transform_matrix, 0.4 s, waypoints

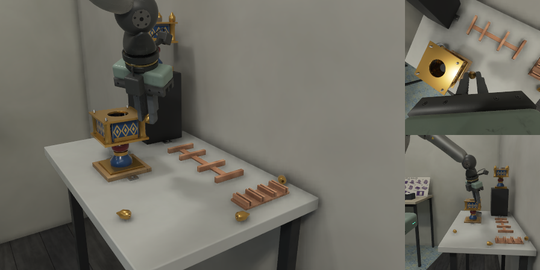R 553 80 151, 19 27 -94, 56 -82 -12, 16. Base. Camera 230 -583 357, 55 77 -32, 82 -57 1
matrix: 0.804 0.564 0.189 0.553 0.509 -0.816 0.273 0.080 0.309 -0.123 -0.943 0.151; gripper: 0.016
base: 0.000 0.000 0.000

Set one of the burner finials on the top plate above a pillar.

matrix: 0.638 0.669 0.382 0.555 0.540 -0.742 0.398 0.112 0.549 -0.047 -0.834 0.170; gripper: 0.000
